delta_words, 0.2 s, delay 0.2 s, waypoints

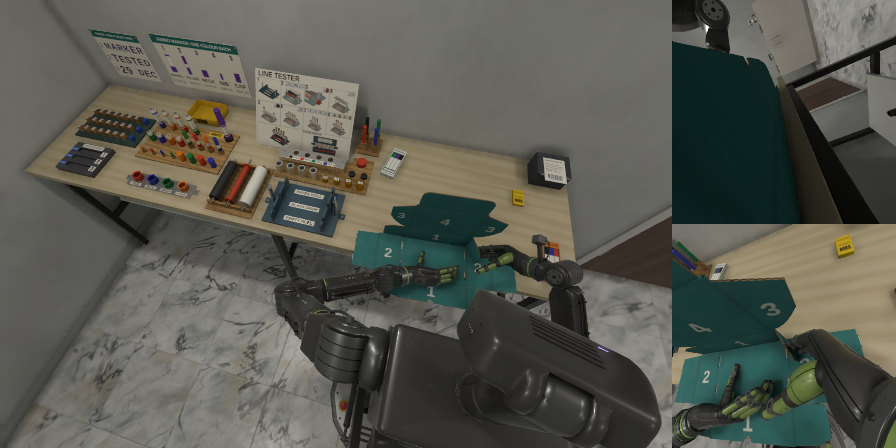R 442 891 369, -81 59 6, 39 46 80, 96, tips 15 -12 123, 20 107 124, 4 107 125, -12 107 121, -28 104 102. L 331 972 391, 61 27 75, -79 7 61, 96, tips 12 12 123, 21 -104 124, 4 -106 125, -13 -107 122, -28 -104 102. Base. Camera 1783, -2 87 49, 100 2 0

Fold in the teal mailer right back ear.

R left 48 up 2 away 22 tipaway 2 cw 7 close 1t500500500i500498501m500499500r500500500l500500500 L left 2 down 20 near 2 tipnear 2 ccw 1 tipleft 1 close 9t531479502i507515504m500500500 B500500500
